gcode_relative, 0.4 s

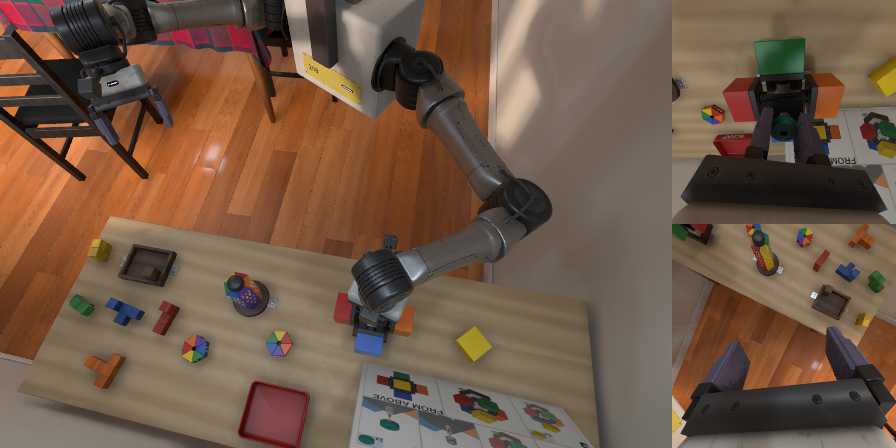R 560 -60 348, 26 45 -85, 90 -43 4, 94. L 500 476 170, 0 0 -100, -26 96 0, 28. Base. Camera 647 544 864, -30 -32 -90, -65 75 -5

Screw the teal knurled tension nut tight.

T2 G91 G1 X0.3 Y-0.2 Z-0.3 A0.0 B0.0 C-20.4 S42.2
